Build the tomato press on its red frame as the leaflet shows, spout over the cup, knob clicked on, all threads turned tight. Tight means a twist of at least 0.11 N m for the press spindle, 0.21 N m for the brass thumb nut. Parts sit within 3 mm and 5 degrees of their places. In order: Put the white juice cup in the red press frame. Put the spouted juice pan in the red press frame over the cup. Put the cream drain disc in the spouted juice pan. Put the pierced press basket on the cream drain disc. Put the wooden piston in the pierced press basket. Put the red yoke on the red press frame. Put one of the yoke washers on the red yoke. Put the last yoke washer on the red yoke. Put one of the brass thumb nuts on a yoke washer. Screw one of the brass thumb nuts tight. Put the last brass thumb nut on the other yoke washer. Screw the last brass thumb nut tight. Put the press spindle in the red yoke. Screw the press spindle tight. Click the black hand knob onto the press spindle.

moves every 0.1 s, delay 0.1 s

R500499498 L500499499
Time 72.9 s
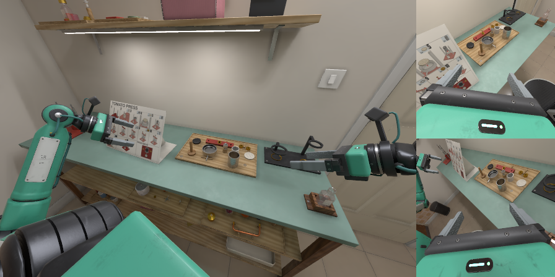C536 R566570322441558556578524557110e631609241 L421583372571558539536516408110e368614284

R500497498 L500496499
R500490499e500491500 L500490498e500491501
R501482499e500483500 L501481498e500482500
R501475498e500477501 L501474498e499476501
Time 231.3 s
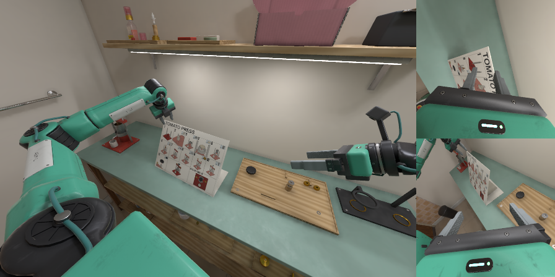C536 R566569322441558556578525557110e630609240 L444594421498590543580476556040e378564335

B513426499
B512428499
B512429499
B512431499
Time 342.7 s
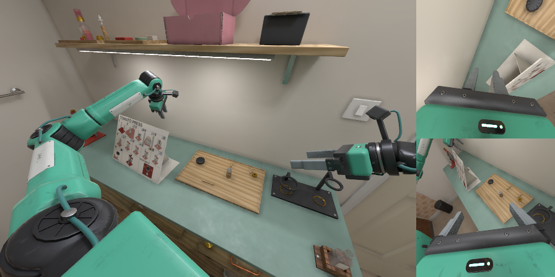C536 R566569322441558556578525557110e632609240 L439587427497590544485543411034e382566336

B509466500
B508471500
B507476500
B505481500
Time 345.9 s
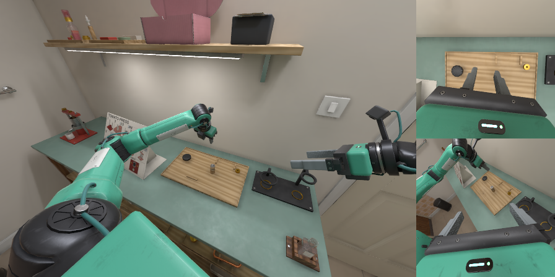C536 R566569322441558556578524557110e630609241 L503618404513591539586508450040e412591353

L528522489491485495500
L527521489490485496500
L525520488489485497503
L524519488488486499500
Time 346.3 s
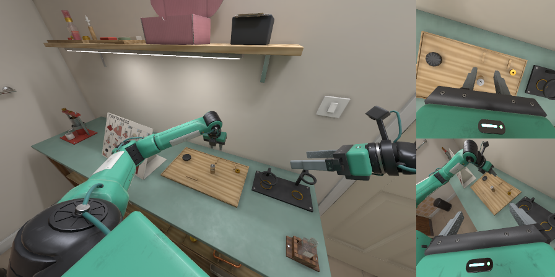C536 R566569322441558556578524557110e630609241 L515628399513595529596496471041e424598355

L524519489488486500500
L524520489489485501500
L523520489489485502500
L523520489490485503500
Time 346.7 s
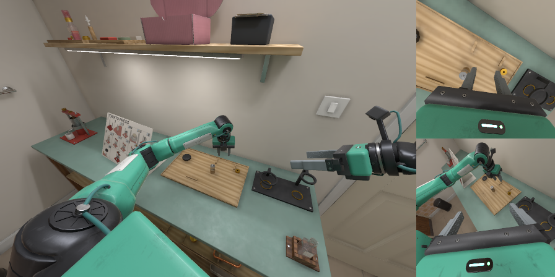C536 R566569322441558556578524557110e630609241 L525637395507599514600493494043e437603356

L525520489491484503500
L527523489493485503500
L528524489494487503500
L525521490497492502500
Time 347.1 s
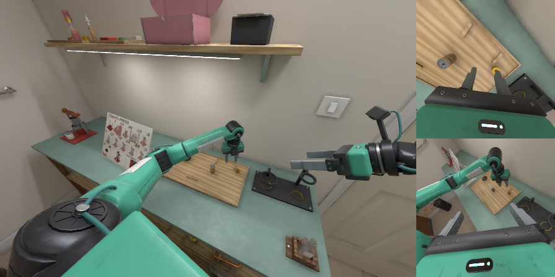C536 R566569322441558556578524557110e630609241 L536646391501600502599499516043e452608354

L521516492
L513510494500500500500
L507504496
hold
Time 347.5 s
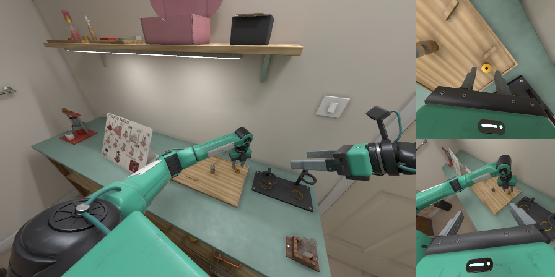C536 R566569322441558556578525557110e630609241 L544653388499600500598501521043e458609353

hold
L500499499
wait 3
L499499499
L498499500
hold
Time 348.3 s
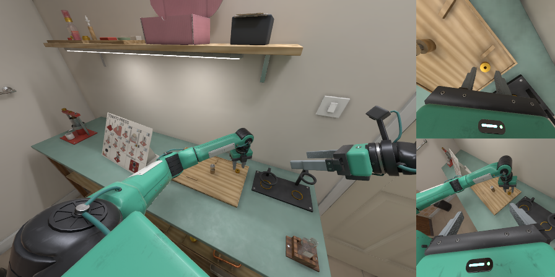C536 R566569322441558556578525557110e630609241 L544653388500600500598500521043e458609353

hold
L500499499
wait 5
L500503499
L500508499
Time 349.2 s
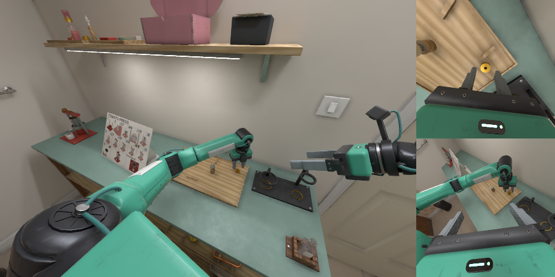C536 R566569322441558556578525557110e630609241 L544653388500600500598500521043e458610353

L499515498
L499518499
L499516499
L500511499
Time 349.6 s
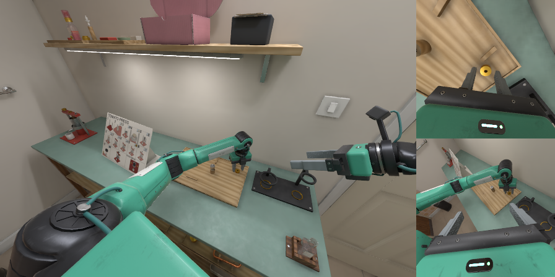C536 R566569322441558556578525557110e630609241 L544660388500600500598500521043e458612352

L500506499
hold
hold
L499499499500500500474
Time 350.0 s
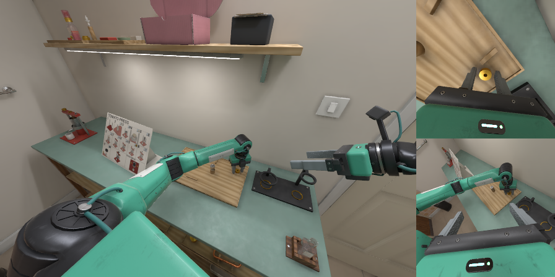C536 R566569322441558556578525557110e630609241 L544662388500600500598500521043e458612351

hold
hold
hold
L500498499
L500493499
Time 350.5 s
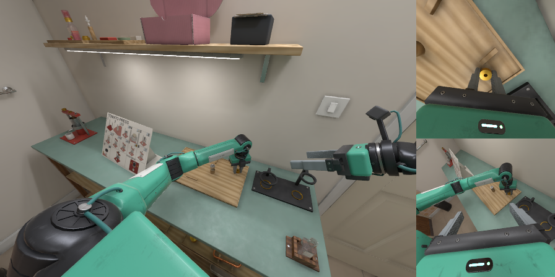C536 R566569322441558556578525557110e630609241 L544662388500600500598500521026e458612351

L500486499
L499478499
L499473499
L497466500
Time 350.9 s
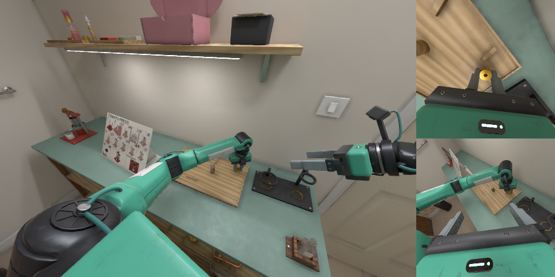C536 R566569322441558556578525557110e630609241 L544656388500600500598500521026e458610353

L494461501501500499500
L487455504505499496500
L480450506509498494500
L473450508512497492500e466490505
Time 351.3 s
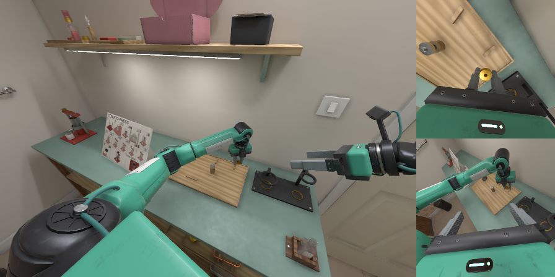C536 R566569322441558556578525557110e630609240 L540639389503600505598495521026e450604356

L469452510514496491500e462492502
L466455512515495491500
L464457512515495492500
L461459512512495494500
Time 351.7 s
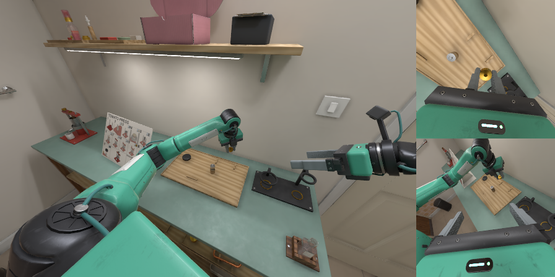C536 R566569322441558556578525557110e630609241 L527619394515595526594478525026e433600356

L458461511509494496500
L456464511505493499500
L454466511502493501500
L452468512500493502500
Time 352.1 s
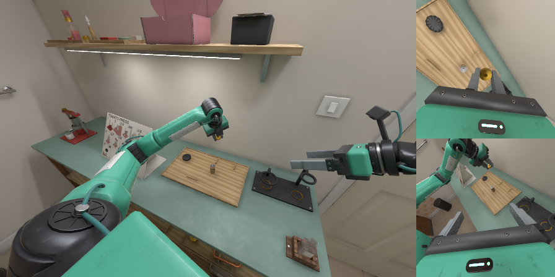C536 R566569322441558556578525557110e630609241 L509604400517591538591471530026e418593355

L451471513500493502500
L449476513500494502500
L450480513501494502500
L458487511501495502500
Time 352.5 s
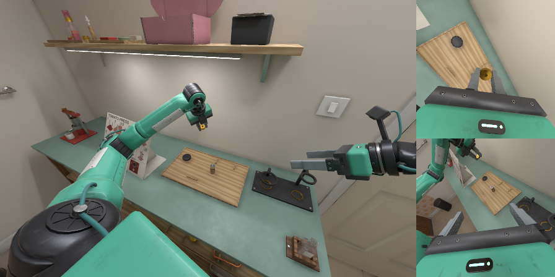C536 R566569322441558556578525557110e630609241 L488593406511591539588473538026e405585351

L469492509
L482496505500499501500
L491497502500499501500
hold
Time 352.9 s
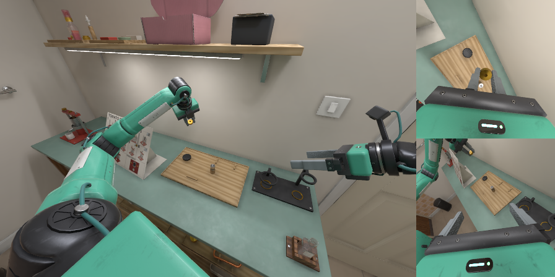C536 R566569322441558556578524557110e631609241 L477590409508591540587474542026e399582349

hold
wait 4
L501498498
hold
hold
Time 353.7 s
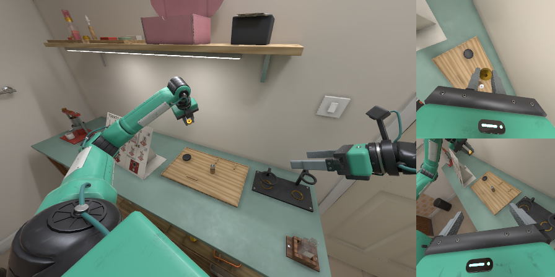C536 R566569322441558556578524557110e630609241 L476590410507591540587475542026e399582349

L500499498
hold
B499503500
B498507500
B497513500
B495518500
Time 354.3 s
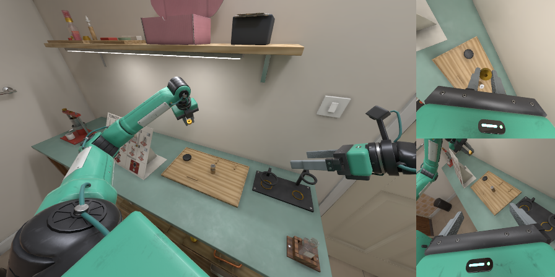C536 R566569322441558556578525557110e629609241 L476590410507591540587475542026e397582349

B493524500
B492529500
B491534500
B489539500
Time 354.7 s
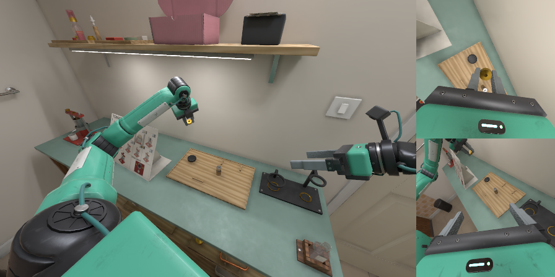C536 R566569322441558556578525557110e628609242 L476590409507591540587475542026e397582350

B488544501
B487548501
B486552500
B485556500
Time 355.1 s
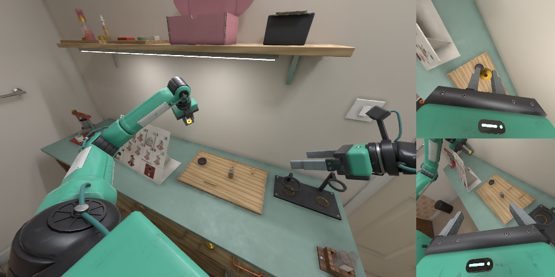C536 R566569322441558556578525557110e627609242 L476590409507591540587475542026e396582350

B484560501
B483563501
B482565500
B482567500
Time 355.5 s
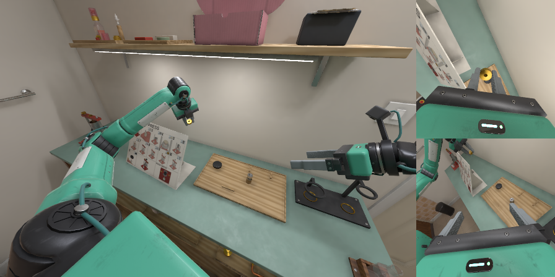C536 R566569322441558556578525557110e627609242 L476590409507591540587475542026e395582350

B481570500
B480572501
B480573501
B480573501
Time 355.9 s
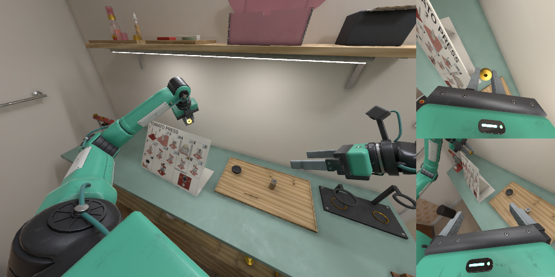C536 R566569322441558556578525557110e626609242 L476590409507591540587475542026e395582350

B480573500
B480574500
B480574500
B480573501
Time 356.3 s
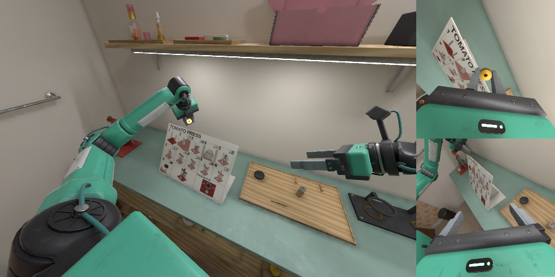C536 R566569322441558556578525557110e626609242 L476590410507591540587475542026e395582350

B481571501
B481569501
B482567500
B482565500
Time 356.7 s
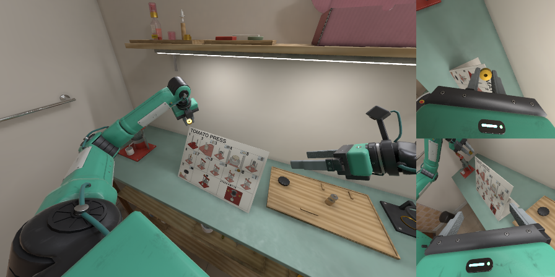C536 R566569322441558556578524557110e627609241 L476590409507591540587475542026e396582350

B483563500
B484559501
B485555501
B486551500
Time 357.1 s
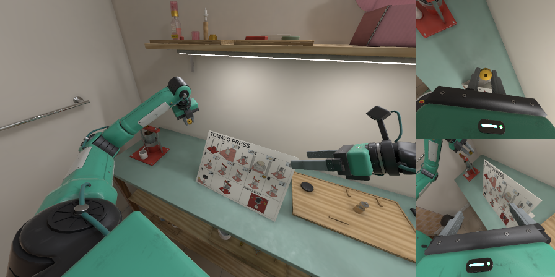C536 R566569322441558556578524557110e628609241 L477590409507591540587475542026e397582350

B487548500
B488543500
B490538500
B491534500
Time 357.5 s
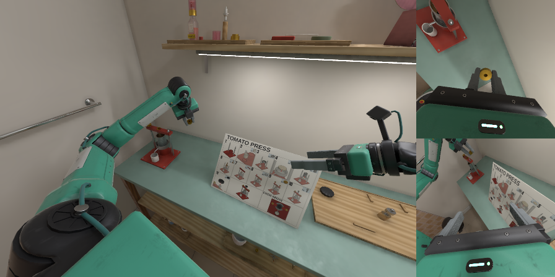C536 R566569322441558556578524557110e629609241 L477590409507591540587475542026e398582349

B492529500
B494523500
B495518501
B497512500
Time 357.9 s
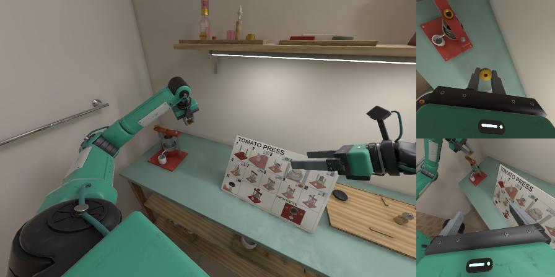C536 R566569322441558556578524557110e630609241 L477590409507591540587475542026e399582349

B498507500
hold
hold
hold
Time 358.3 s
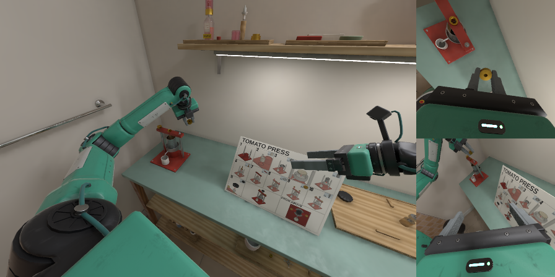C536 R566569322441558556578525557110e631609240 L477590409507591540587475542026e399582349

hold
hold
L494499501499500500500
L487500503497499501500
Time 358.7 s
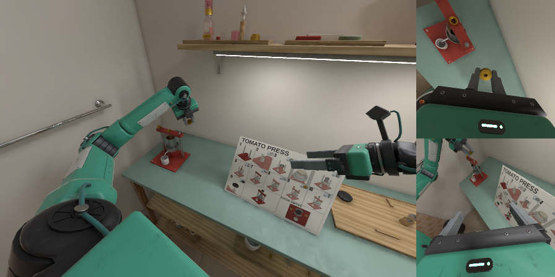C536 R566569322441558556578525557110e630609241 L476590410507591540587475542026e399582349

L478504507493499502500
L472509510488499503500
L472513510484499503500e502493503
L478516508483500503500e505492505
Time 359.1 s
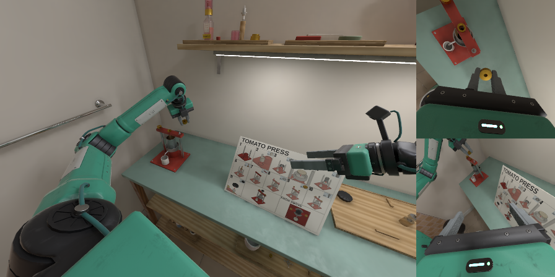C536 R566569322441558556578524557110e630609241 L466593414504596528587483546026e397580348

L485519504483500503500e507492506
L491522502484500502500e510496507
L495522502489500501500e507497505
L498520502494500501500e504497503
